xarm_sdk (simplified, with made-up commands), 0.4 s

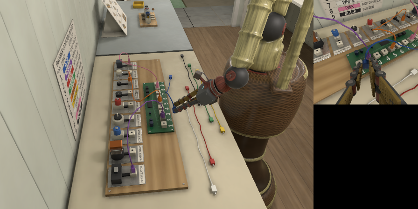R 394 331 127, 70 -16 -69, -20 -98 3, 16. Base. Camera 348 1179 807, 13 -78 -62, -99 -15 -1
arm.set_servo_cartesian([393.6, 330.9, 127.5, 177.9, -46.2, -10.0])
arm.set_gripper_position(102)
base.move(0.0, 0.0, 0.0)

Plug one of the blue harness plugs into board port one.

arm.set_servo_cartesian([421.7, 333.3, 115.6, 179.2, -54.2, 10.4])
arm.set_gripper_position(1)
base.move(-0.1, 0.1, 0.0)
